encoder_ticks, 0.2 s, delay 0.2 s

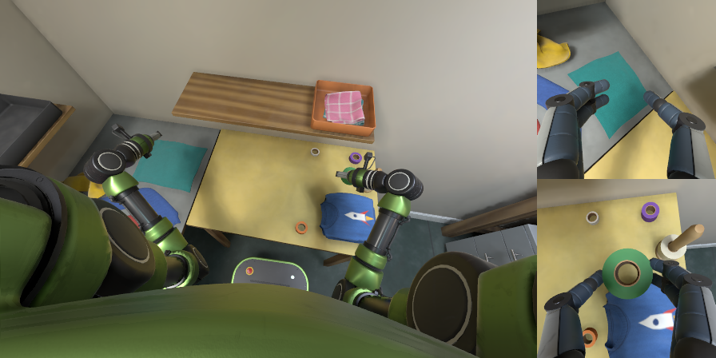R joints 19 -7 125 48 -97 77, 499 -255 184, 53 -1 -85, -4 -100 -1, 57, tips 0 -37 145, 12 38 147, -12 38 146. L joints 47 -1 126 50 -79 88, 488 503 269, 59 40 -71, 70 -69 20, 47, tips 0 33 145, 12 -31 146, -12 -32 147. Torso joints 663. Base. Camera 95 9 869, 45 6 -89, 13 -99 0
2265,1968,3465,2595,948,2920,57,0,-37,145,12,38,147,-12,38,146,2583,2033,3484,2616,1145,3050,47,0,33,145,12,-31,146,-12,-32,147,663,0,0,2048

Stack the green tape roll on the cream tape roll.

2369,2064,3368,2594,945,2914,42,0,-20,142,12,25,145,-12,24,145,2583,2032,3484,2615,1145,3051,47,0,33,145,12,-31,146,-12,-31,147,663,0,0,2048
